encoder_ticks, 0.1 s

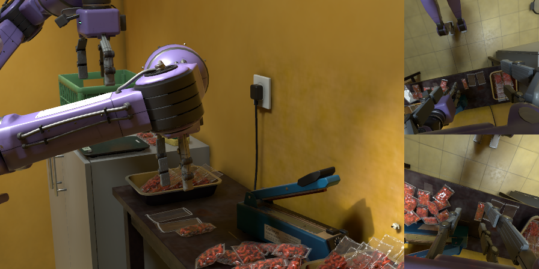R joints 135 56 -81 101 100 -88 71, 598 -5 164, 7 0 -100, -7 100 -1, 50. L joints 160 80 -81 111 -53 107 -110, 468 140 374, 0 0 -100, 0 100 0, 128. Torso joints 259. Camera 131 -1220 586, 38 89 -24, 92 -40 -2
3580,2688,1123,3201,3182,1045,2851,50,3867,2961,1129,3309,1451,3263,798,128,259

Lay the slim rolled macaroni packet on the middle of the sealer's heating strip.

3549,2631,1109,3156,3138,1078,2856,50,3866,2961,1129,3309,1451,3263,798,128,259
